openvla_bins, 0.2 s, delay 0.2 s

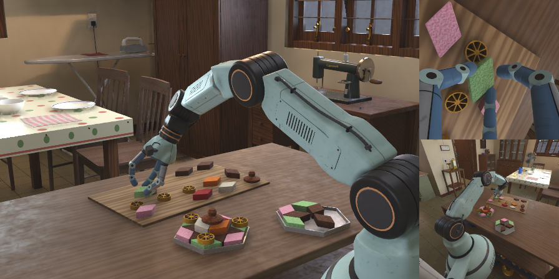R -187 127 1452, -49 86 14, -58 -44 69, 35, tips 0 -28 146, 17 10 144, -24 16 146. Base. Camera 551, -1 -97 -25

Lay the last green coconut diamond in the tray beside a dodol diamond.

169 129 115 127 118 126 37 128 128 128 128 128 128 128 128 128 128 128 128
